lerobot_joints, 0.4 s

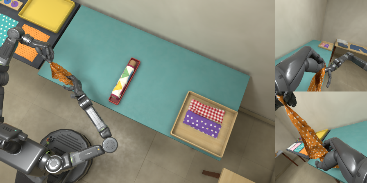R joints 89 47 -78 109 82 -20 74, 529 8 203, -13 92 -37, 98 18 11, 43, tips 15 18 124, 21 76 126, 4 76 125, -12 76 122, -28 78 110. L joints 119 19 -67 36 140 -89 -1, 567 57 437, -49 -60 -63, -64 74 -21, 0, tips 13 -41 124, 21 -49 125, 3 -49 127, -13 -47 122, -28 -49 109. Torso joints 187. Base. Camera 302 -620 1626, 25 11 -96, 43 -90 1
{"right_j1.pos": 88.7, "right_j2.pos": 46.9, "right_j3.pos": -78.0, "right_j4.pos": 109.2, "right_j5.pos": 81.7, "right_j6.pos": -19.8, "right_j7.pos": 74.2, "right_grip.pos": 45, "right_thumb_x.pos": 15.1, "right_thumb_y.pos": 17.5, "right_thumb_z.pos": 124.3, "right_index_x.pos": 21.0, "right_index_y.pos": 76.0, "right_index_z.pos": 125.5, "right_middle_x.pos": 3.8, "right_middle_y.pos": 75.9, "right_middle_z.pos": 125.2, "right_ring_x.pos": -12.4, "right_ring_y.pos": 76.4, "right_ring_z.pos": 122.0, "right_little_x.pos": -27.6, "right_little_y.pos": 78.4, "right_little_z.pos": 109.7, "left_j1.pos": 118.7, "left_j2.pos": 19.4, "left_j3.pos": -67.4, "left_j4.pos": 36.4, "left_j5.pos": 139.8, "left_j6.pos": -88.6, "left_j7.pos": -0.5, "left_grip.pos": 0, "left_thumb_x.pos": 12.6, "left_thumb_y.pos": -41.0, "left_thumb_z.pos": 124.5, "left_index_x.pos": 20.8, "left_index_y.pos": -49.4, "left_index_z.pos": 125.4, "left_middle_x.pos": 3.0, "left_middle_y.pos": -48.8, "left_middle_z.pos": 126.7, "left_ring_x.pos": -12.5, "left_ring_y.pos": -46.8, "left_ring_z.pos": 121.9, "left_little_x.pos": -28.0, "left_little_y.pos": -48.8, "left_little_z.pos": 109.3, "t1.pos": 186.8, "forward.pos": 0.0, "left.pos": 0.0, "turn_left.pos": 0.0}

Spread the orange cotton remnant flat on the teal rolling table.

{"right_j1.pos": 88.7, "right_j2.pos": 46.9, "right_j3.pos": -78.0, "right_j4.pos": 109.2, "right_j5.pos": 81.7, "right_j6.pos": -19.8, "right_j7.pos": 74.2, "right_grip.pos": 45, "right_thumb_x.pos": 15.4, "right_thumb_y.pos": 17.3, "right_thumb_z.pos": 124.3, "right_index_x.pos": 21.0, "right_index_y.pos": 75.8, "right_index_z.pos": 125.5, "right_middle_x.pos": 3.7, "right_middle_y.pos": 76.5, "right_middle_z.pos": 125.3, "right_ring_x.pos": -12.5, "right_ring_y.pos": 76.3, "right_ring_z.pos": 121.9, "right_little_x.pos": -27.6, "right_little_y.pos": 78.6, "right_little_z.pos": 109.7, "left_j1.pos": 118.7, "left_j2.pos": 19.4, "left_j3.pos": -67.4, "left_j4.pos": 36.4, "left_j5.pos": 139.8, "left_j6.pos": -88.6, "left_j7.pos": -0.6, "left_grip.pos": 0, "left_thumb_x.pos": 15.7, "left_thumb_y.pos": -54.8, "left_thumb_z.pos": 119.7, "left_index_x.pos": 20.4, "left_index_y.pos": -41.3, "left_index_z.pos": 121.8, "left_middle_x.pos": 4.1, "left_middle_y.pos": -43.1, "left_middle_z.pos": 123.8, "left_ring_x.pos": -12.5, "left_ring_y.pos": -46.7, "left_ring_z.pos": 121.9, "left_little_x.pos": -27.9, "left_little_y.pos": -48.8, "left_little_z.pos": 109.3, "t1.pos": 186.8, "forward.pos": 0.1, "left.pos": -0.2, "turn_left.pos": 0.0}
